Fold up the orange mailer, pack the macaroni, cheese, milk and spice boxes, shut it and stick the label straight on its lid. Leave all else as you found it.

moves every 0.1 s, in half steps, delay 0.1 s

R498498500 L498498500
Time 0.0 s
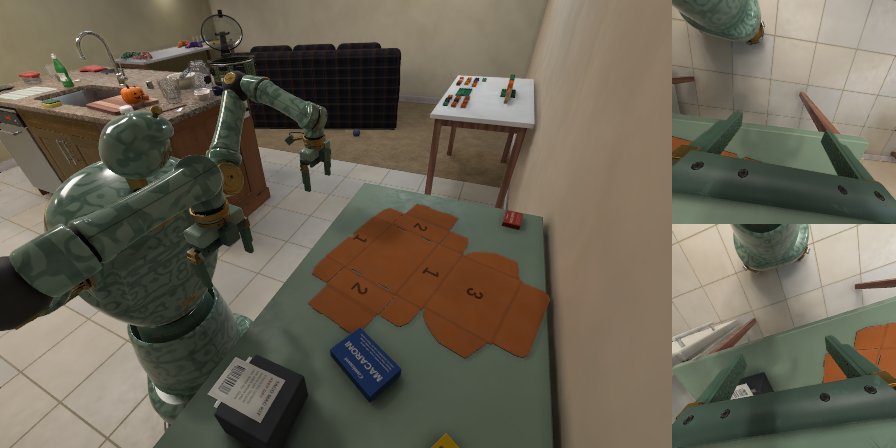C537 R438621373500600500552500585110e394574316 L482634484500600500551499586110e420563519

R498494500 L498494500
R498486502e494486504 L498486502e496486500
R496474502500500498500e490472507 L498474502500500498500e496470502
R496460502e485460511 L496462502e498458504
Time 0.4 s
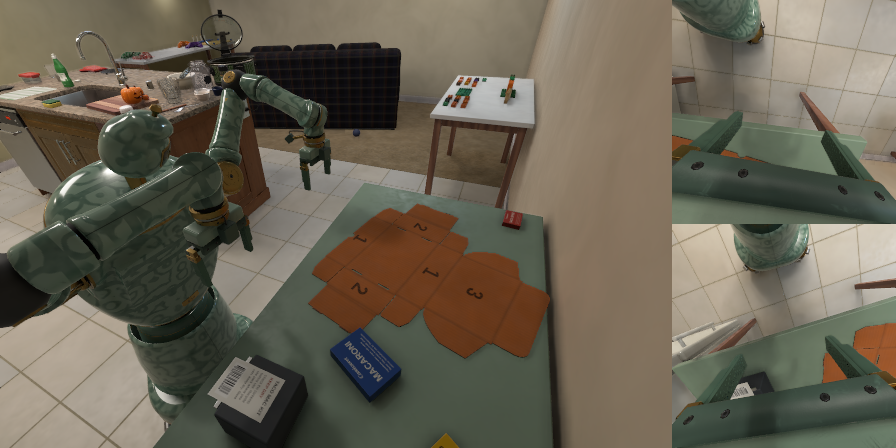C537 R438617373501600500552500585110e393571317 L482630484501600500551499586110e420560519

R496452500e485454513 L496454502e498454504
R498446500e483450515 L498446500e496452502
R498450500e485452515 L498448500e496454502
R498454500e487456515 L498454500e498456504
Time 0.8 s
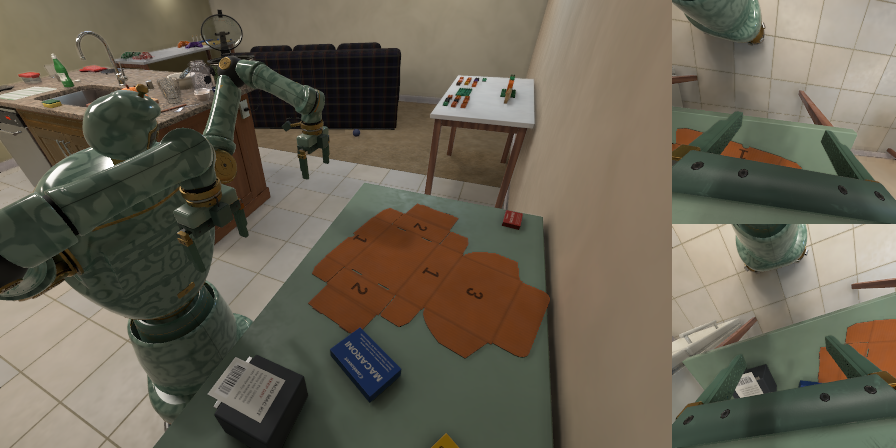C537 R437606373501600500552500585110e389560320 L481619484501600500551499586110e419550520

R498460502e489460513 L498460500e502460506
R498462500498500500500e489460513 L500460500e502460506
R500458500e487458513 L500458500e500460506
R500460500e487458513 L500460500e500460506
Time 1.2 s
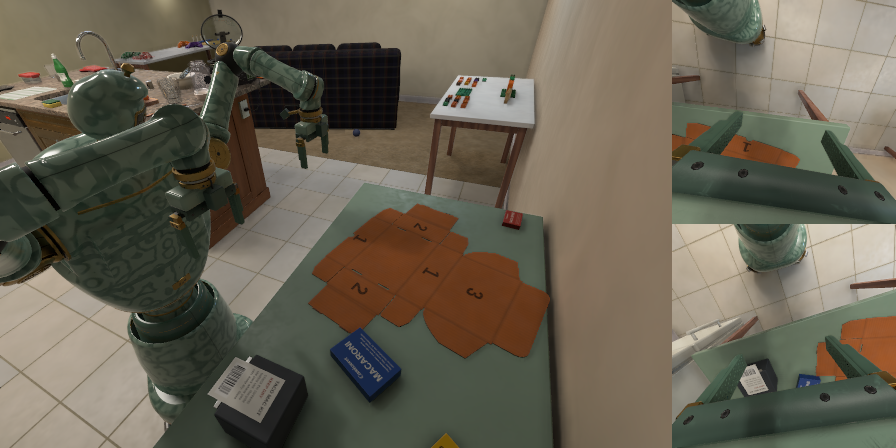C537 R437598373501600499552500585110e386551323 L481611484501600500551499586110e420541521

R498462500e489460511 L498462500e500460506
R498460500e488460509 L500460500e500460506
R500458500e489458511 L500458500e500460504
R500460500e489458511 L500458500e500460504
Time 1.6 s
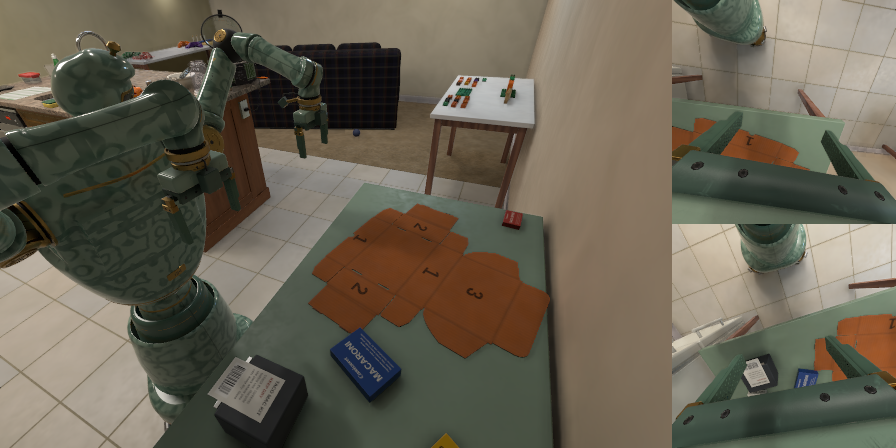C537 R437590373501600499552500585110e384542325 L482603484501600500551499586110e420532521

R500462500e489460511 L500460500e502462504
R500462500e490462509 L500462500e502462504
R500460500e491460511 L500460500e502462504
R500460498e491460511 L500460500e502462504
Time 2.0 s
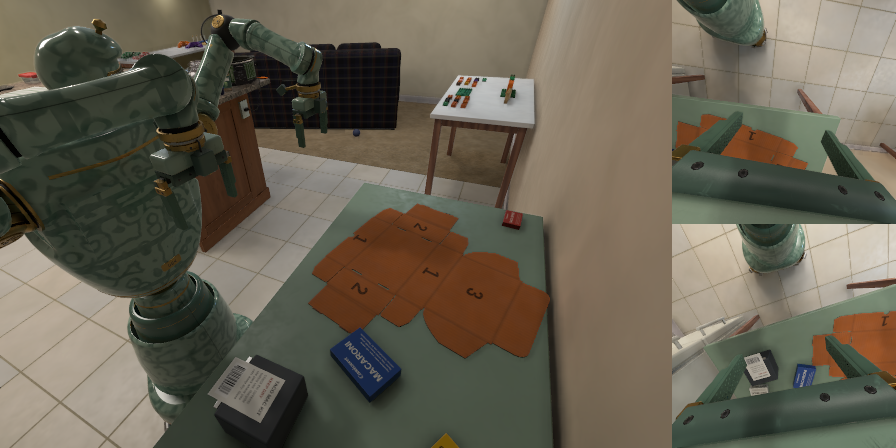C537 R438581373500600499552500585110e382534328 L482594484501600500551499586110e421524522

R500462498e491460511 L500462500e504462504
R500468500e492464508 L500466498e506464504
R502476500502500500500e496470506 L500476498e508468504
L500488500e506484502
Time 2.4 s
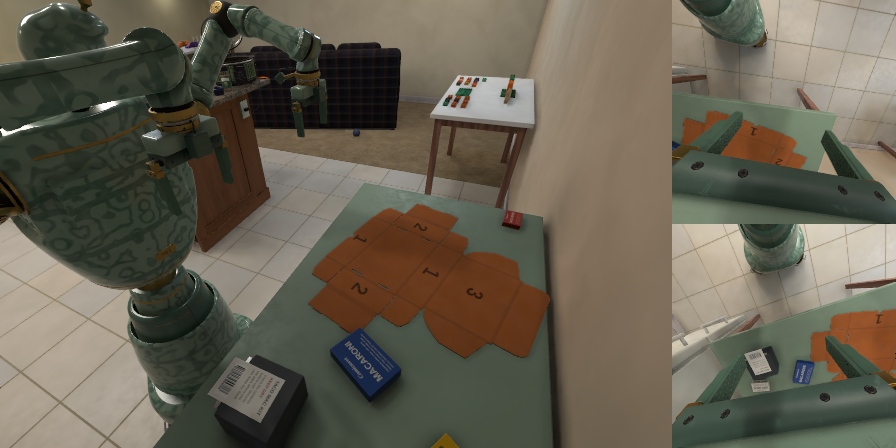C537 R438574373500600500552500585110e380526330 L482587484501600500551499586110e422516523

R502498498 L500496500500500502500
R500500498
hold
hold
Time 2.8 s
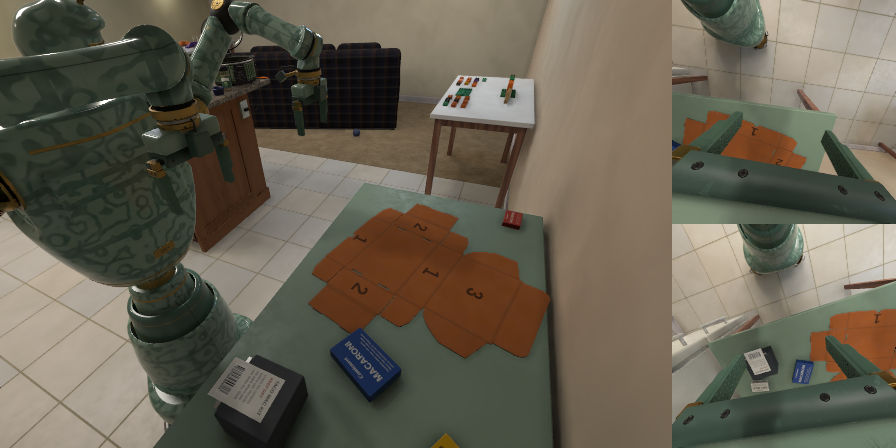C537 R438575373500600500552500585110e380526329 L482587484500600500551500586110e423516523

L498498500
B500502499
B501507497
B503513495
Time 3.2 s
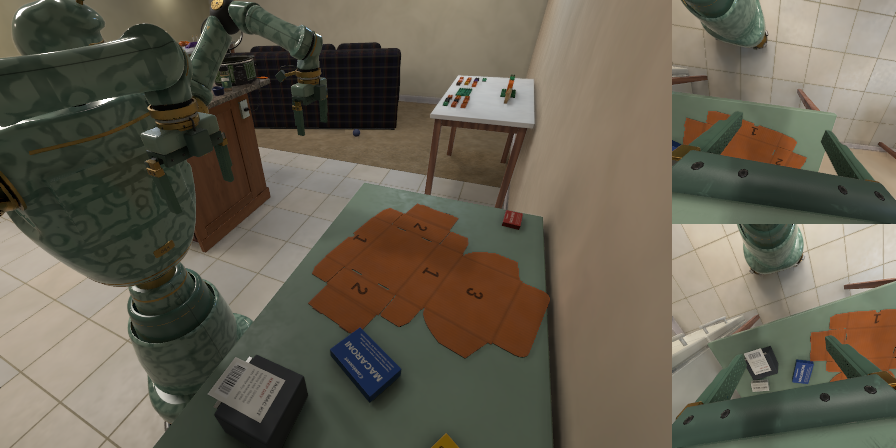C537 R439574373501600500552500585110e380526330 L483587484500600501552499586110e424516523

B504520492
B505527489
B506533487
B507539485
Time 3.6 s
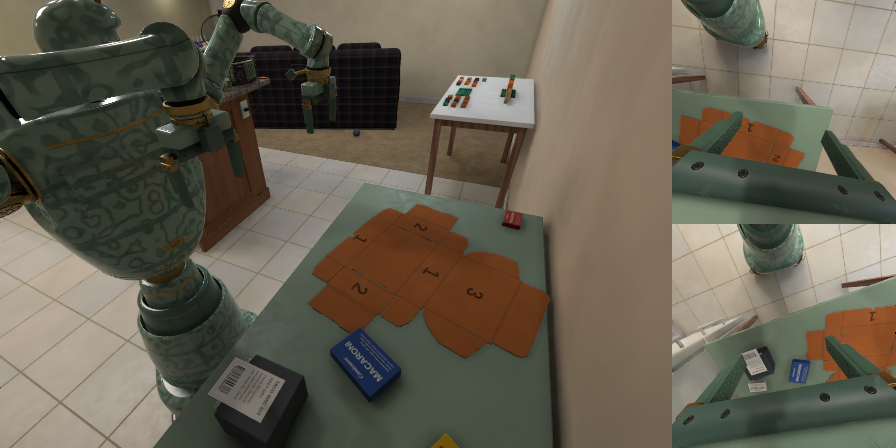C537 R444574378501600500555500584110e385526337 L492587488500600501554499584110e434516529

B508544482
B510548480
B511552479
B511555478
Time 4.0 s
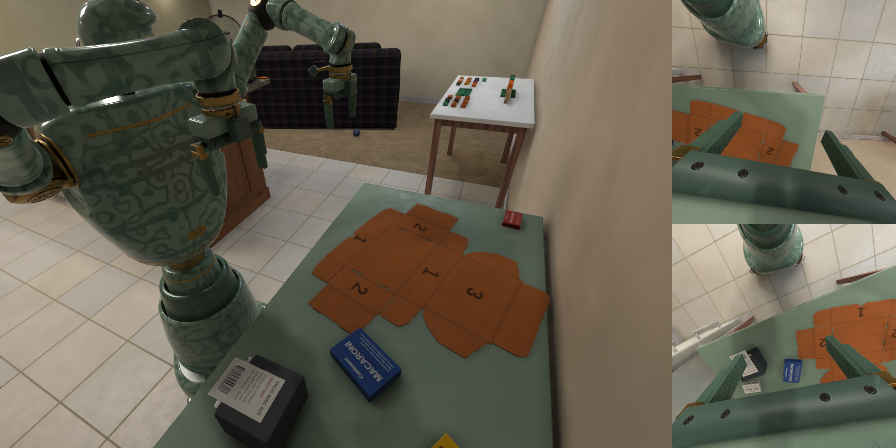C537 R455574388501600500559500580110e393526350 L509587494500600501559499581110e454516539

B511557477
B512560476
B512561475
L502500502 B512560475
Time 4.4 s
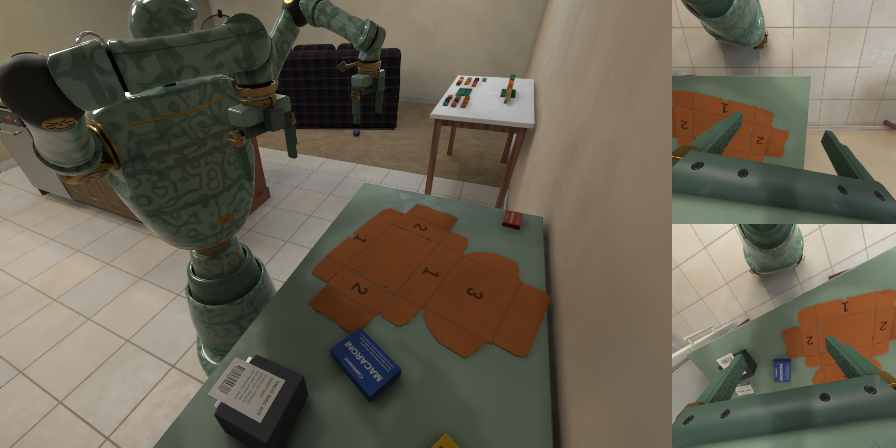C537 R470574399501600500565500576110e405526366 L531587502500600500565500576110e479516549

B512559476
B511558477
B511556477
B510553478
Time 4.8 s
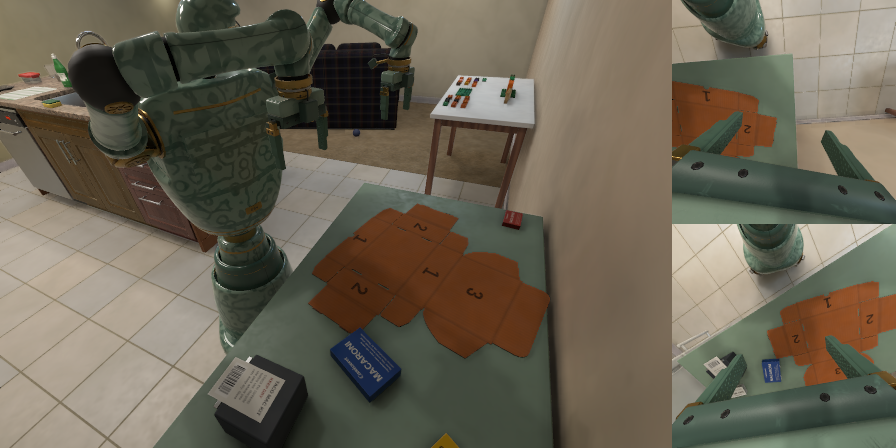C537 R484574409500600500570500571110e418526380 L553587507500600500570500572110e504516558

B510550480
B509545482
B508540484
B506535486
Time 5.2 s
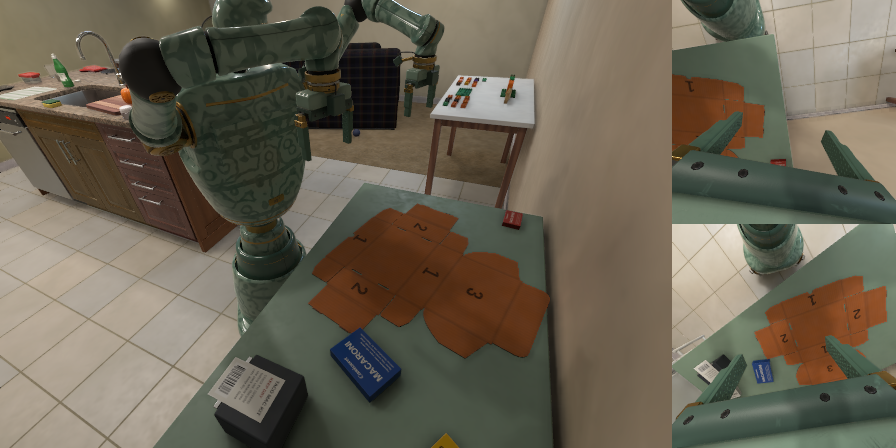C537 R498574417500600500575500567110e428526391 L572587510500600500574500567110e525516564

B505529488
B504523491
B503516494
B502509496
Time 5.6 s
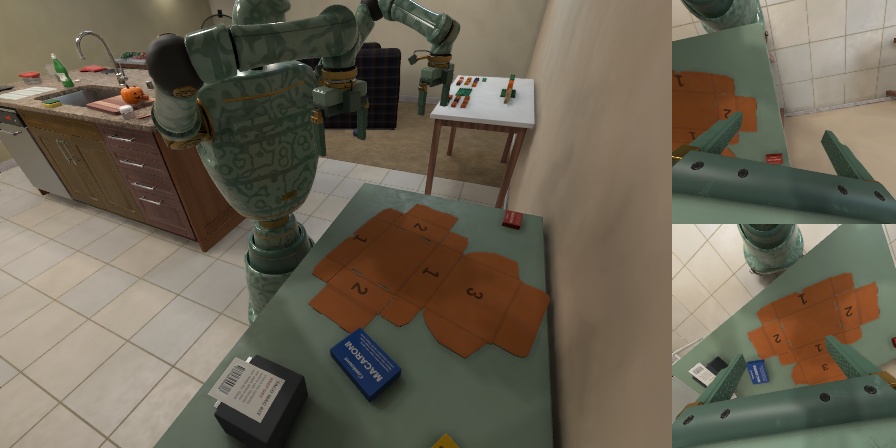C537 R503574420500600500576500565110e434526396 L580587511500600500576500565110e535516566

hold
hold
hold
hold
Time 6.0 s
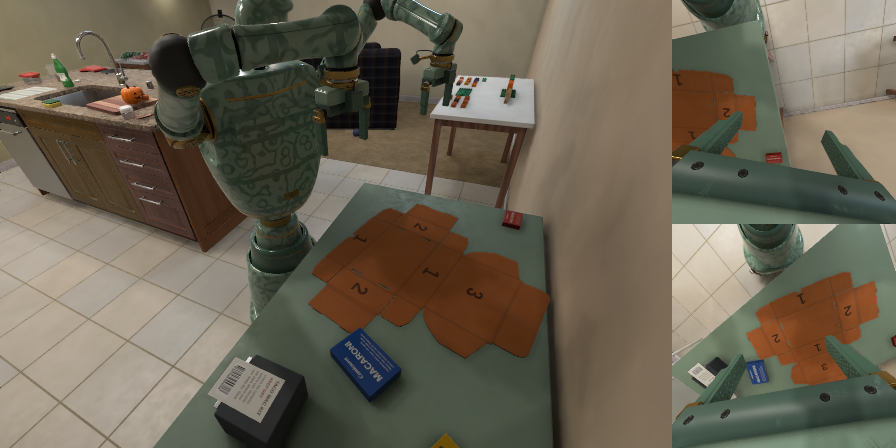C537 R503574419501600500576500565110e435526397 L580587511500600500576500565110e536516566

hold
hold
R498500504502500500500
R501500510506498498500
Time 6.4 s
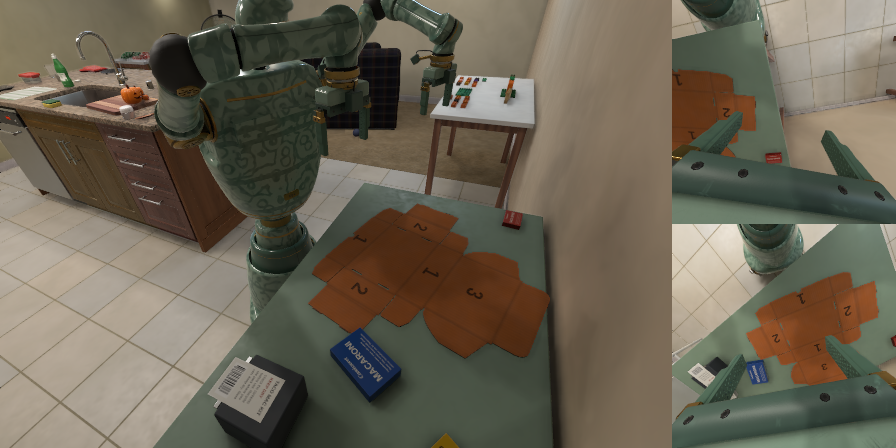C537 R503574420500600500576499565110e435526397 L580587511500600500576500565110e536516566

R505502516510498497500e502504498
R507504524514498497500e500504498
R508504532520496495500e498506494
R508502540524496493500e498508492
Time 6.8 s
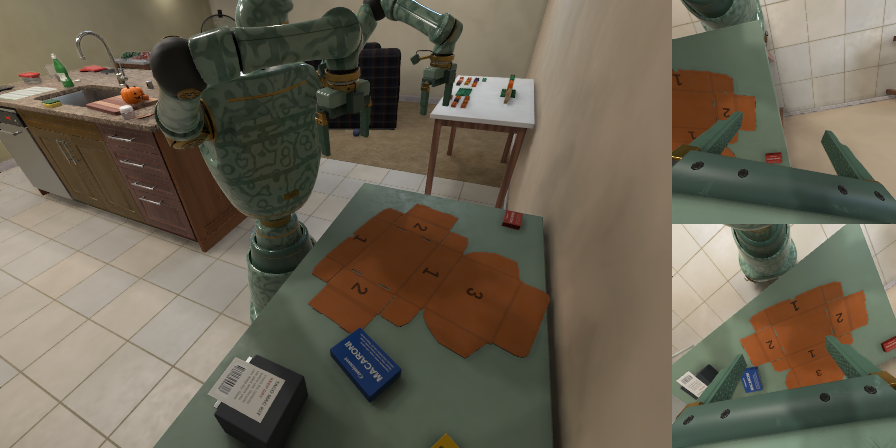C537 R505575425503599511575491566110e435527396 L580587511500600500576500565110e536516566

R511500547530496492500e499512490
R513496553534498492500e503516490
R517490559539500490500e499516488
R520484565545502487500e499520486
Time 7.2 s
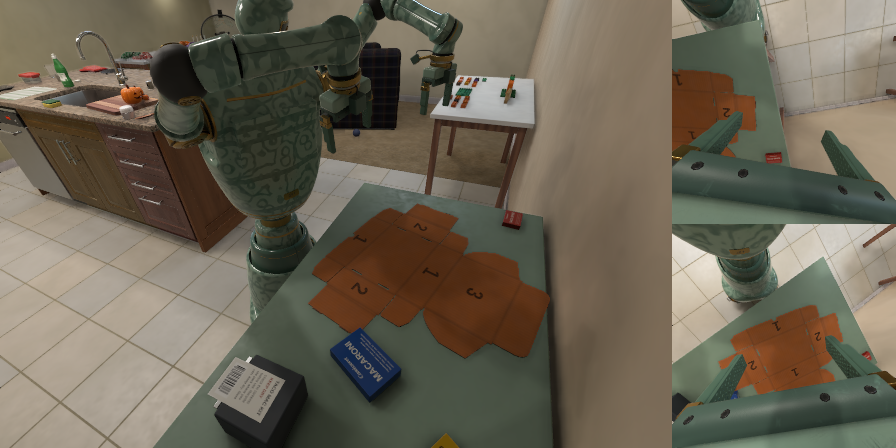C537 R508575436509594534572470562110e435530394 L580587511500600500576500565110e536516566

R522474569549504487500e497520486
R524462569553506487500e499522486
R528450566557512489500e497524484
R532440560562516490500e499526484
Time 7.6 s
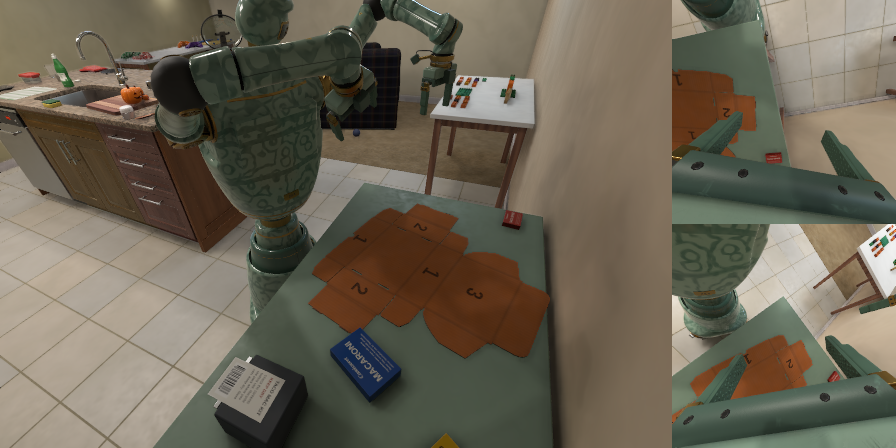C537 R514567450519573566571443542110e435534391 L580587511500600500576500565110e536516566

R535430550564522490500e497528482
R542418536568528494500e497530482
R547412519570532498500e495532482
R554412499572536502500e495534482
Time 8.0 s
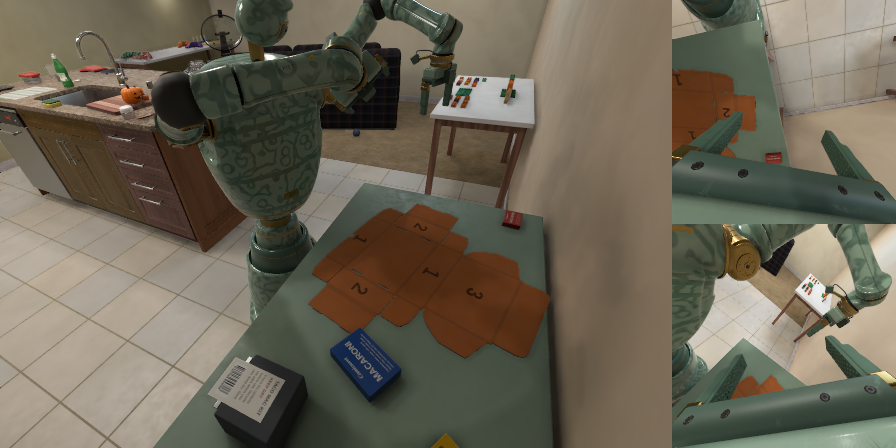C537 R524549458539528588572431490110e434540388 L580587511500600500576500565110e536516566

R559416477572540506500e493534482 Le502498500
R561422454571544512500e493532482
R564440436569548518500e493532484
R565458420568550524500e491532484
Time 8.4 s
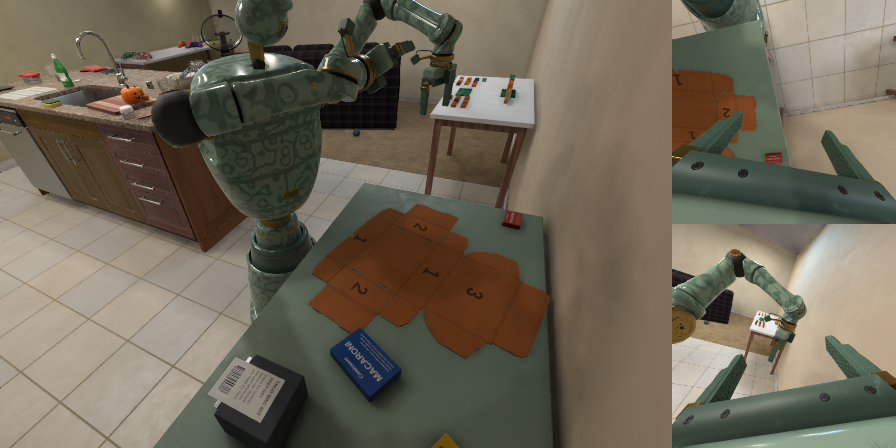C537 R538534448566491575566458437110e433546385 L580587511500600500576500565110e536516567

R563480410564548530500e491530486
R557506405558548537500e495532488
R552534403555548543500e497526490
R547564405551546549500e498526492
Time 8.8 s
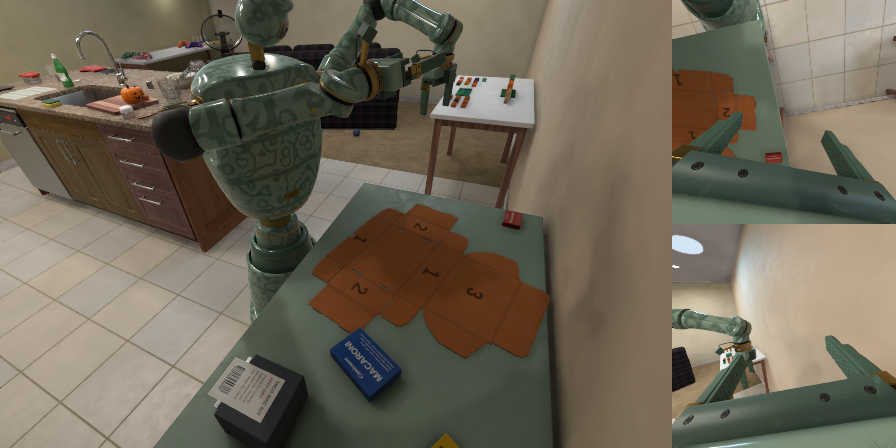C537 R548535430587486547547502412110e432551382 L580587511500600500576500565110e536516567

R541596411544544560500e506530496
R535616420536544564500e512532499
R522634439528538568500e520528505
R511638451520534567500e529524510
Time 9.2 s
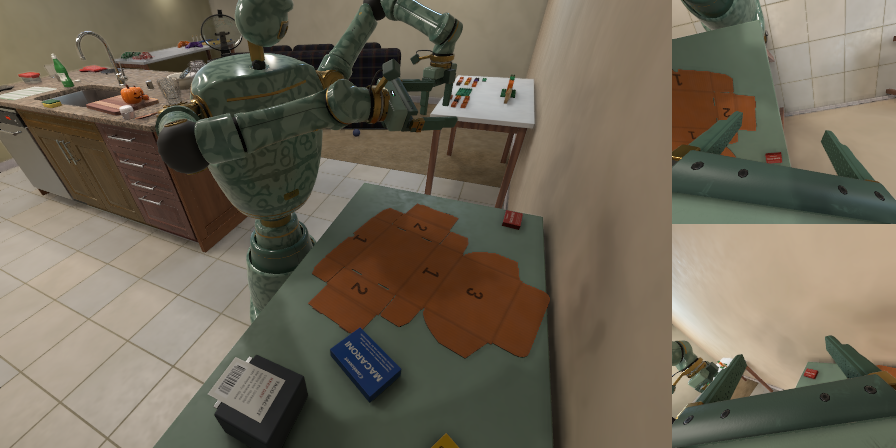C537 R556559413596520518509540409110e434557382 L580587511500600500576500565110e536516566

R502636462514530565500e533524514
R492630468508526564500e537522518
R480624473506524562500e537522520
R471612478504522560500e535522522
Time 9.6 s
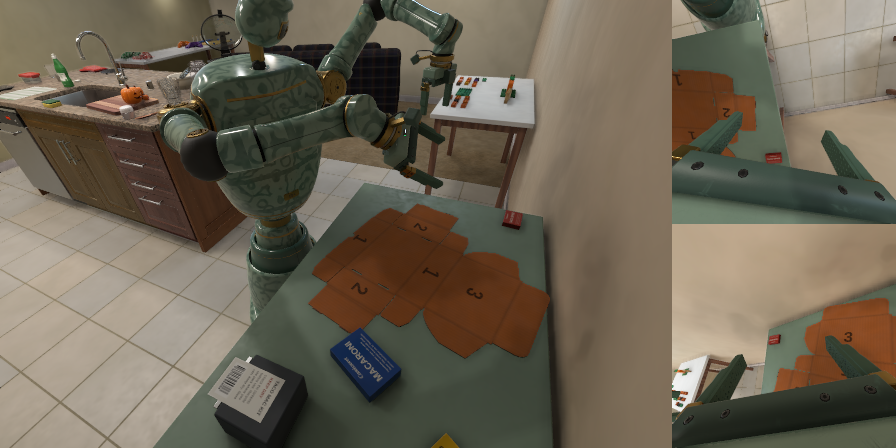C537 R555587406579561504471543415110e442563386 L580587511500600500576500565110e536516566

R461602482501518556500e531524520
R455594485501514554500e529524520
R451584485501512550500e527526518
R447576487501510546500e523526517
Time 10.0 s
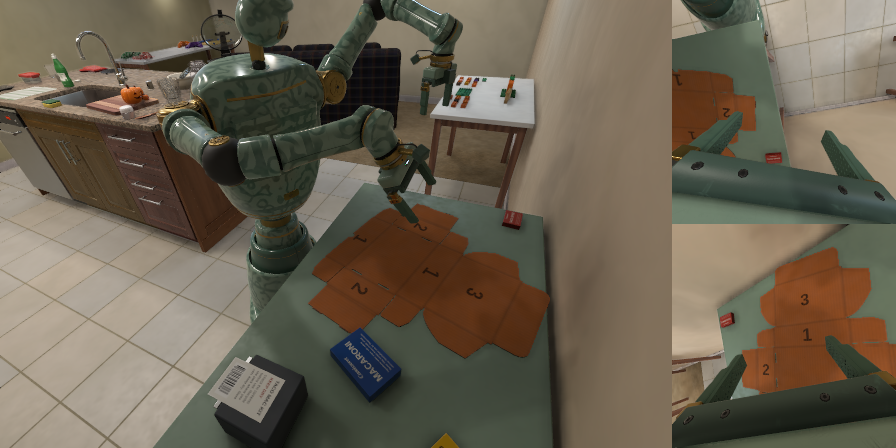C537 R545610402546589498445526420110e448568390 L580587511500600500576500565110e536516566

R447566491501508544500e519524517
R450556493502506540500e519522517
R451548493502506536500e515522513
R455540493502504532500e513522513
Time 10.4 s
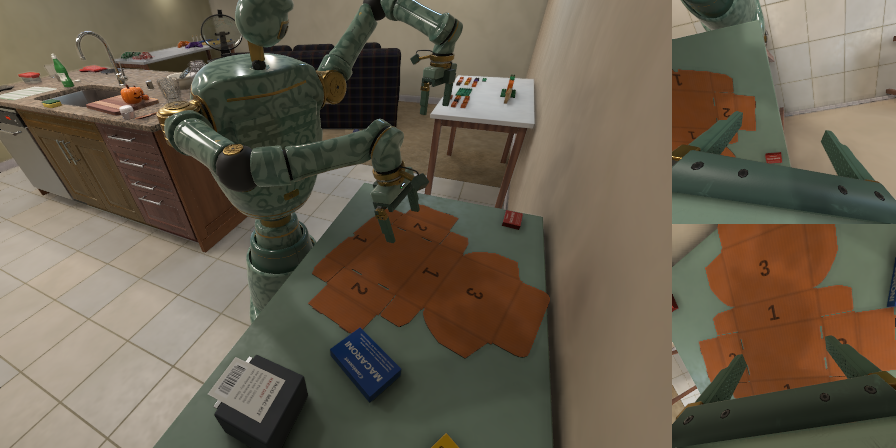C537 R535621400522597498437513423110e451574393 L580587511500600500576500565110e536516566

R460534494502502528500e511520511
R466526498503502522500e509514510
R472522500503500518500e506512508
R478516497501500514500e504510506
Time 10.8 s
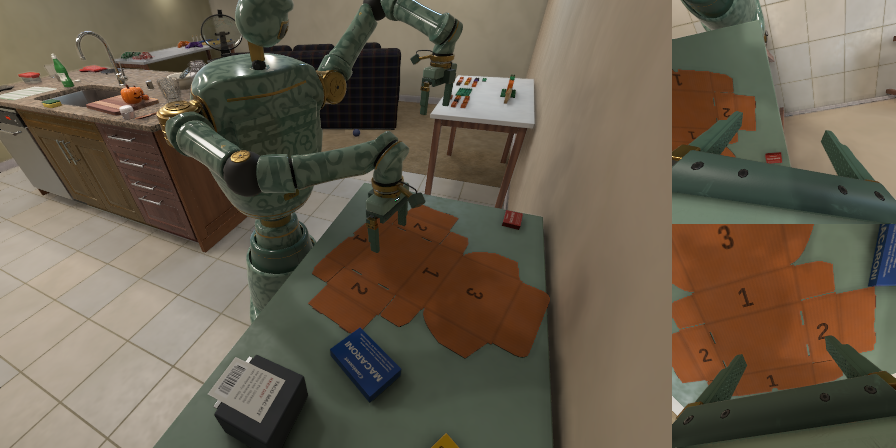C537 R528628400504600500435503424110e453577395 L580587511500600500576500565110e536516567

R484512499501500510500e504508504
R490506499500500506500
hold
hold
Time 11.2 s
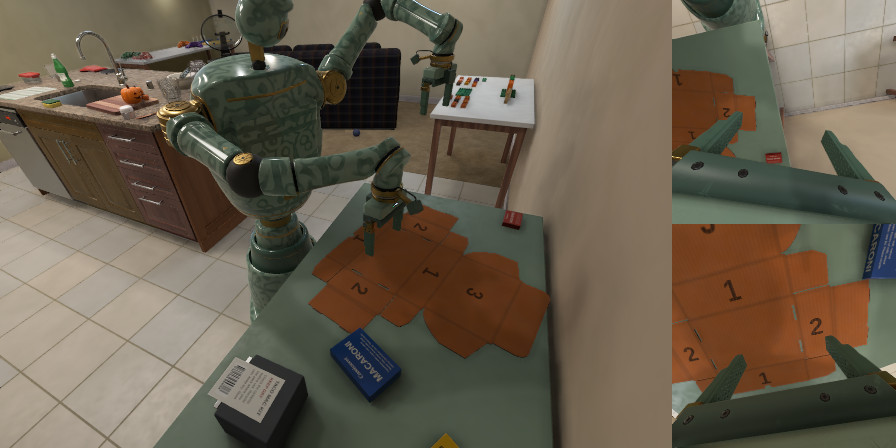C537 R526629399500600500435500424110e453578395 L580587511500600500576500565110e536516566

hold
Le506510508
Le519534523
Le532558534
Le538570534
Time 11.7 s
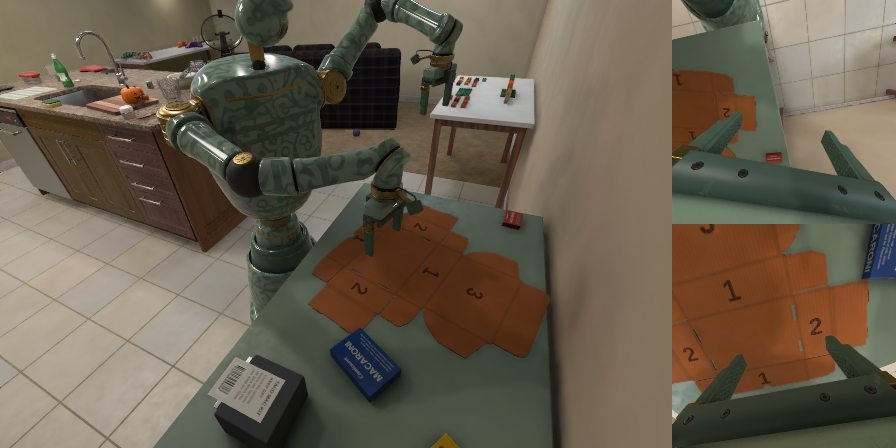C537 R526629399500600500435500424110e453578395 L580587511500600500576500565110e540522571

Le538572528
Le535572520
Le533570514
L500498500e528560506
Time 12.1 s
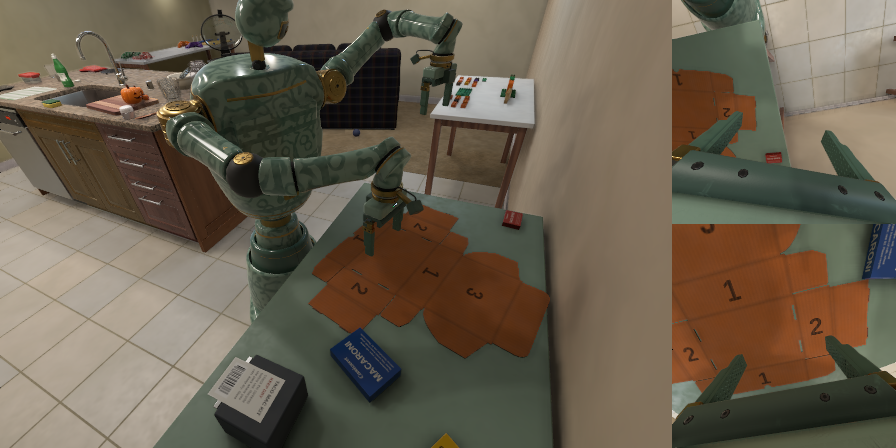C537 R526629399500600500435500424110e453578395 L580587511500600500576500566110e548538576

Le516532501
hold
hold
hold
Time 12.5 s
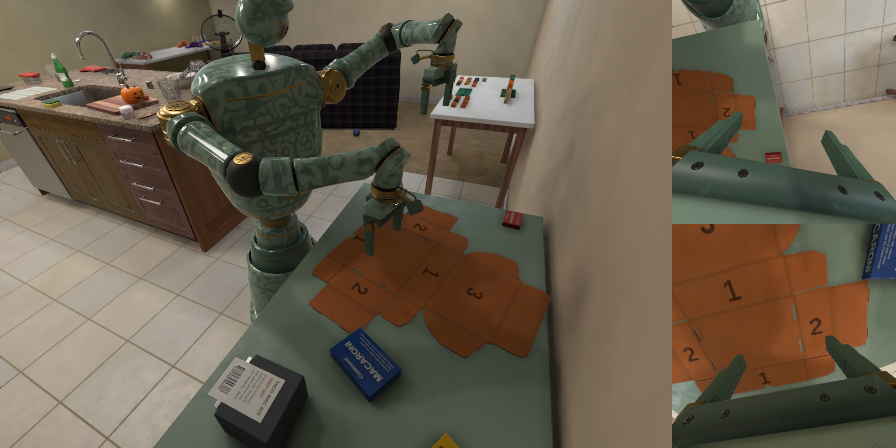C537 R526629399500600500435500424110e453578395 L580587511500600500575500566110e550542576

hold
L500502502500502500500
L502508504500506500500
L506518508498512502500e504518506
L509532512496518506500e506530508
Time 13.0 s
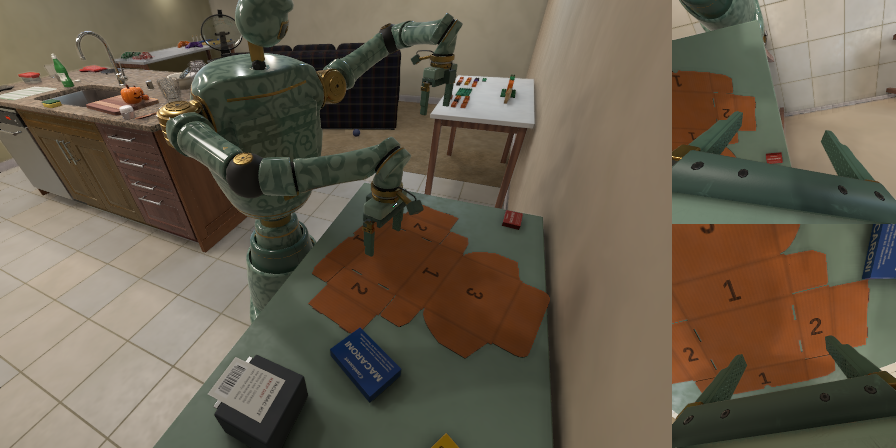C537 R526629399500600500435500424110e453578395 L581589512499600500578501562110e550544576

L511548511496526508500e509542510
L511562509495536510500e512556507
L510574503495544510500
L506588496493554512500
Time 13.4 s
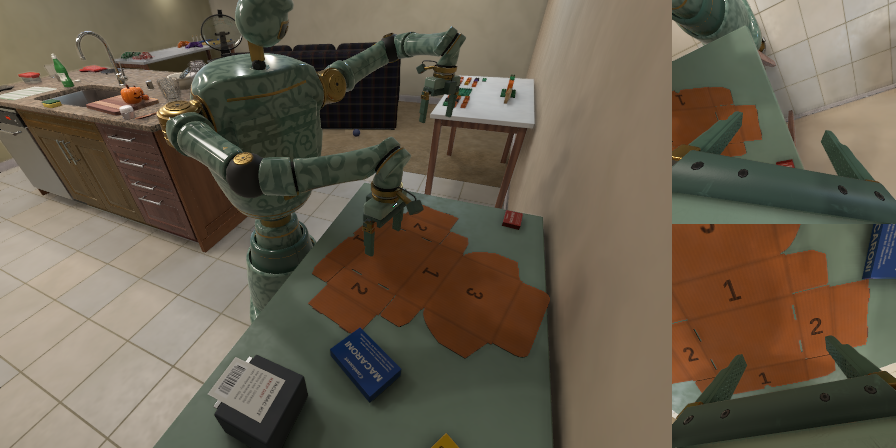C537 R526629399500600500435500424110e453578395 L583600513492600497589508544110e553556578

L497600484491566515500
L488606469491576515500
L481602449487584511500e529588456
L477580423478588507500e529566446
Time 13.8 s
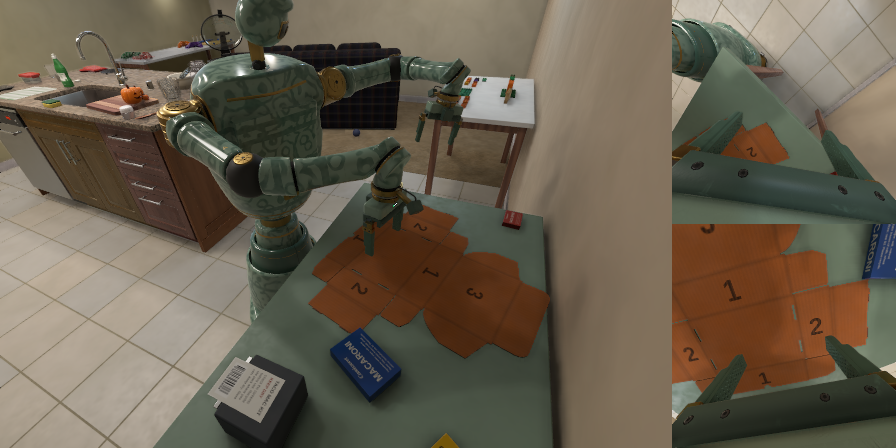C537 R526629399500600500435500424110e453578395 L582622509480598498598520494110e558575572

L476552401472592504500e530552434
L471538389470596500500e530544424
L469528384470600496500e529530416
L469516384473600492500e527516410
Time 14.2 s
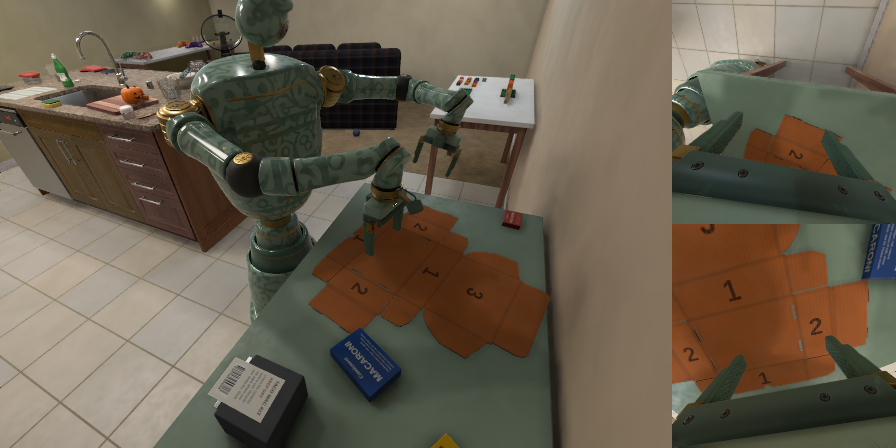C537 R526629399500600500435500424110e453578395 L576635484475597495562512423110e565584555

L469506390477598487500e525502408
L470498396479594485500e521490409
L475492407483590483500e515480415
L481486419487584481500e509472421
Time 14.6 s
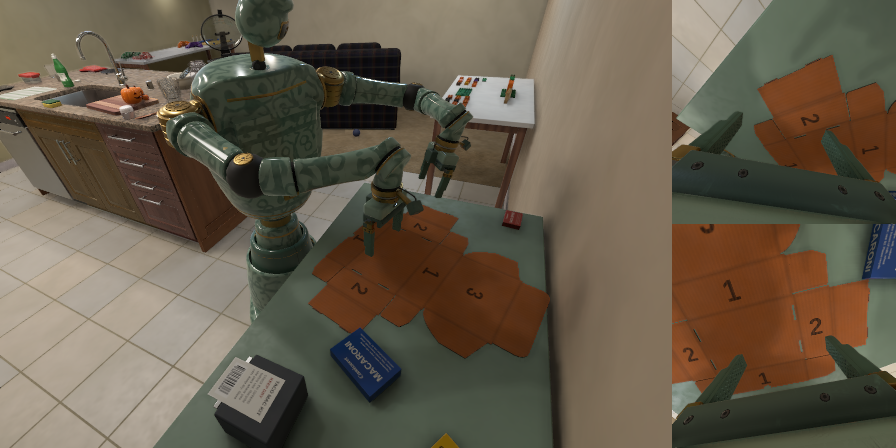C537 R526629399500600500435500424110e453578395 L570636464480598497504498400110e569583535

L484482429491576481500e506466428
L487482441495566480500e502468438
L491482454497554482500e499470452
L496484464499542486500e498474462
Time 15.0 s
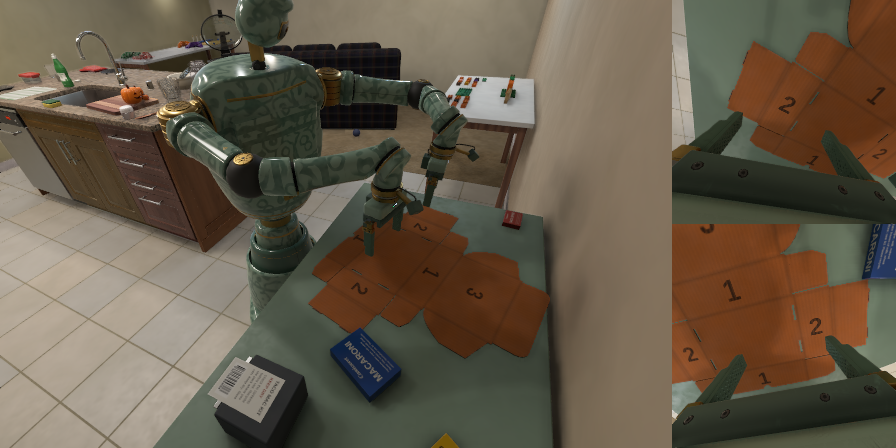C537 R526629399500600500435500424110e453578395 L567632449493600500452496413110e570576521

L499488476499530490500e498480474
L499492486500518494500e499488486
L500496494500508496500e500494496
L498498500
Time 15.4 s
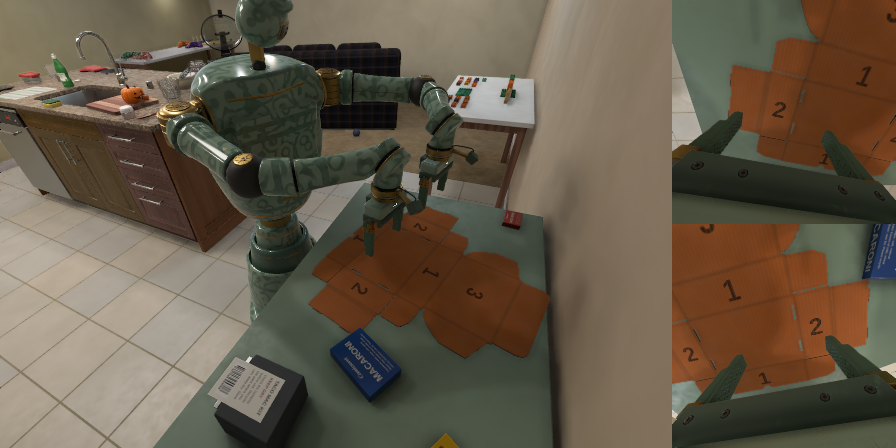C537 R526629399500600500435500424110e453578395 L567630445500600500435500424110e570573517

hold
hold
R500508502500500500467 L498508502498500500467
R500516502500500500460 L498516502498500502460
